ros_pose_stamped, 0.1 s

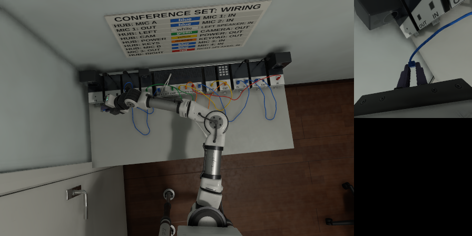R 677 465 153, -11 73 -68, -23 -68 -69, 15. Base. Camera 489 109 1319, 13 1 -99, 4 -100 0
pose: {position: {x: 0.6769, y: 0.4652, z: 0.1531}, orientation: {x: -0.912, y: 0.085, z: 0.096, w: 0.390}}
gripper: {position: 0.0150}
base: {forward: 0.0000, left: 0.0000, turn_left: 0.000}

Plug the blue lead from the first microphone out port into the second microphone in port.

pose: {position: {x: 0.6890, y: 0.4605, z: 0.1606}, orientation: {x: -0.921, y: -0.031, z: 0.044, w: 0.385}}
gripper: {position: 0.0000}
base: {forward: 0.0002, left: -0.0001, turn_left: 0.000}
